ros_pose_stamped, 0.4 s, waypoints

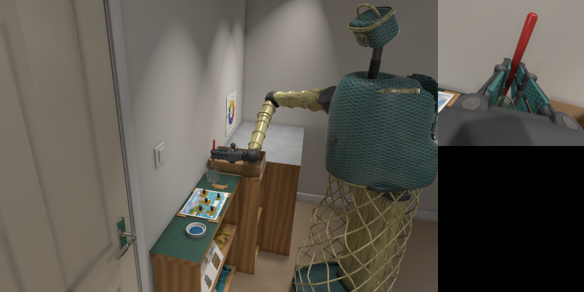R 640 -504 179, 87 -50 -7, -50 -87 1, 12. Camera 1033 1161 944, -23 -89 -38, -97 24 1
pose: {position: {x: 0.6401, y: -0.5042, z: 0.1790}, orientation: {x: 0.707, y: -0.186, z: 0.659, w: 0.178}}
gripper: {position: 0.0124}

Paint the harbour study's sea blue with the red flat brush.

pose: {position: {x: 0.6398, y: -0.5052, z: 0.1490}, orientation: {x: 0.703, y: -0.194, z: 0.663, w: 0.169}}
gripper: {position: 0.0000}
